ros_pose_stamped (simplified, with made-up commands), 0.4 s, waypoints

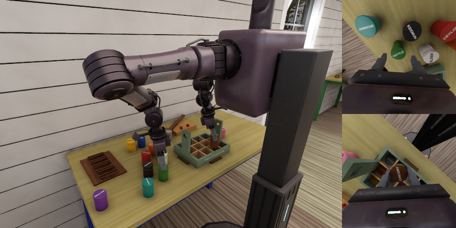R 221 -25 112, -22 -22 -95, -71 71 0, 45. L 227 292 90, -7 -13 -99, 87 -49 0, 68. Base. Camera -340 669 575, 75 -55 -37, -60 -80 0
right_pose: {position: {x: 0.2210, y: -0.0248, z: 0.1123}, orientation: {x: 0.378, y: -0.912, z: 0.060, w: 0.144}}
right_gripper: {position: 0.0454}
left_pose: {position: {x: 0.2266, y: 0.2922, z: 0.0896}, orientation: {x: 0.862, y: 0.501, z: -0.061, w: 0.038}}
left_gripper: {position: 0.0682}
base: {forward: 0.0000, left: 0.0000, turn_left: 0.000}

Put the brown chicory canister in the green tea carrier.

right_pose: {position: {x: 0.2199, y: -0.0235, z: 0.1001}, orientation: {x: 0.378, y: -0.913, z: 0.060, w: 0.145}}
right_gripper: {position: 0.0396}
left_pose: {position: {x: 0.2265, y: 0.2923, z: 0.0896}, orientation: {x: 0.862, y: 0.501, z: -0.061, w: 0.038}}
base: {forward: -0.0001, left: 0.0000, turn_left: 0.000}
